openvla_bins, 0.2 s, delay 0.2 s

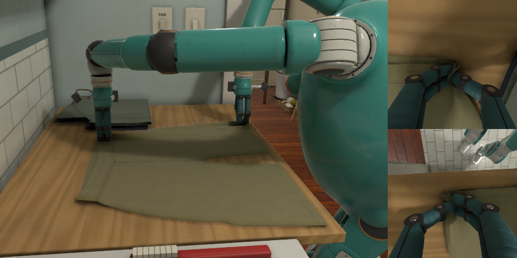R 152 -25 1275, -2 95 30, 14 30 -94, 0, tips 0 -4 141, 12 7 144, -12 7 144. L -255 20 1117, -1 95 30, -14 -30 94, 0, tips 0 5 141, 12 -7 144, -12 -8 144. Base. Camera 412, 2 -94 -33

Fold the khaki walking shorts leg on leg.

129 115 122 129 128 129 0 128 128 128 128 128 128 128 127 128 129 120 125 130 127 132 0 128 128 128 128 128 128 128 128 128 128 128 128
